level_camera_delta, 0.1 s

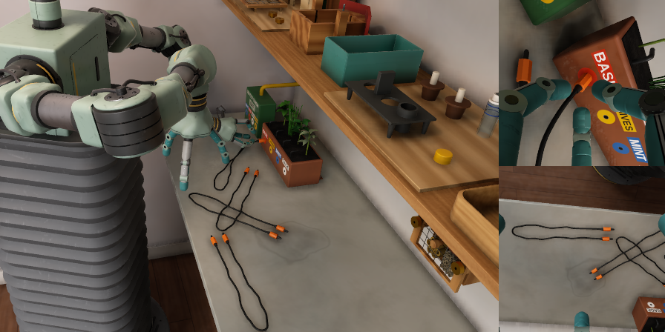R -88 614 911, 0 100 0, 12 0 99, 142, tips 0 -82 147, 71 41 147, -71 41 147. L 67 897 1539, 83 42 37, 37 -90 21, 23, tips 0 19 146, 17 -10 147, -17 -10 147. Base. Camera 1765, 4 56 83, 100 -7 0

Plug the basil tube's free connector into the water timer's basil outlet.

R500500500500500500500 L486495493498483505499t500500500i499500500m500500500 B500500500
